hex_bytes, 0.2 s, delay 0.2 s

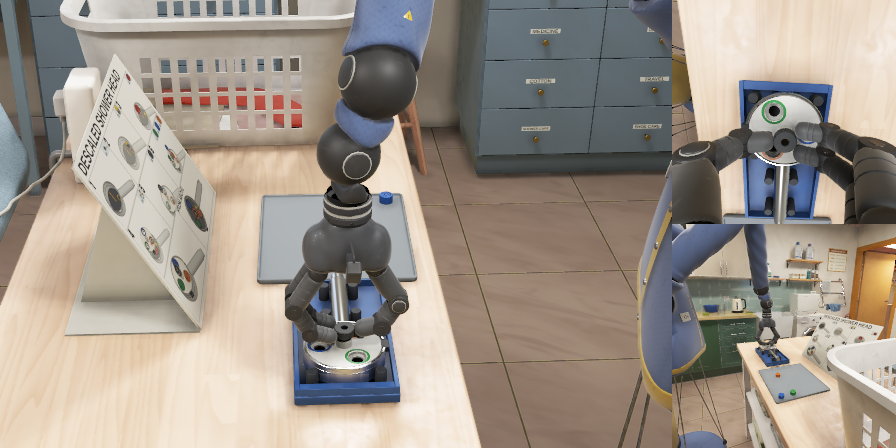R 13 816 1164, -1 100 0, -100 -1 -4, 22, tips 0 -23 158, 15 22 160, -15 22 160. Base. Camera 881, 0 49 87, 100 0 0

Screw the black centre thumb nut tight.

8058058097FB80A8A0DFD80080080080082F8028007E0801800800800
